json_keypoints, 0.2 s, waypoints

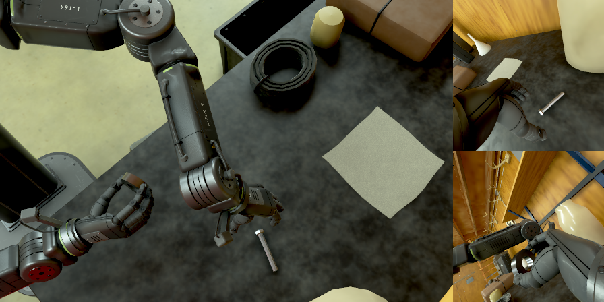R 457 230 207, -26 97 0, 88 23 42, 45, tips 12 8 104, 18 65 105, 3 66 106, -11 60 102, -23 61 91. L 633 357 99, 6 -18 -98, -48 -87 13, 66, tips 13 0 105, 18 -79 105, 3 -78 106, -10 -79 102, -23 -78 90. Camera 748 170 919, -29 28 -91, 70 72 0
{"right": {"points": [488.1, 114.2, 207.4, 428.9, 222.7, 193.8, 485.6, 237.7, 221.2], "thumb": [12.3, 8.3, 104.4], "index": [17.7, 65.2, 105.5], "middle": [3.0, 66.2, 105.9], "ring": [-10.9, 60.3, 102.4], "little": [-23.1, 60.5, 91.4]}, "left": {"points": [625.6, 378.1, 217.2, 612.5, 319.5, 104.9, 654.0, 393.9, 94.0], "thumb": [12.7, 0.1, 104.5], "index": [17.6, -78.6, 105.3], "middle": [3.1, -78.2, 105.5], "ring": [-10.5, -79.0, 102.0], "little": [-23.2, -78.5, 90.4]}}

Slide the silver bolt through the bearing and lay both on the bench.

{"right": {"points": [487.7, 114.4, 207.5, 435.2, 224.5, 197.0, 478.5, 236.1, 218.1], "thumb": [13.3, 33.5, 99.6], "index": [16.9, 53.0, 103.4], "middle": [3.6, 56.2, 103.7], "ring": [-9.9, 57.6, 101.2], "little": [-23.0, 60.4, 91.4]}, "left": {"points": [646.8, 368.6, 192.7, 634.0, 324.4, 73.8, 677.3, 398.9, 72.6], "thumb": [12.7, 0.0, 104.5], "index": [17.6, -78.2, 105.3], "middle": [3.0, -78.2, 105.5], "little": [-23.5, -80.2, 89.7]}}
